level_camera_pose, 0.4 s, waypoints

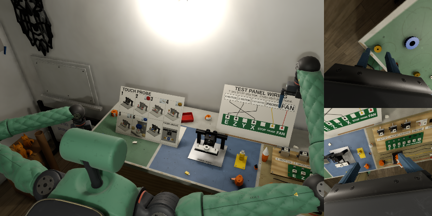R 576 713 927, 0 100 0, 92 0 -39, 110. L -514 1029 1100, 0 100 0, 95 0 30, 43. Base. Camera 1078, -3 60 80, 100 5 0
R644678482500600500592500461110 L371757525500600500595500530043 B500500500

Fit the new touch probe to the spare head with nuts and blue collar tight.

L372765525
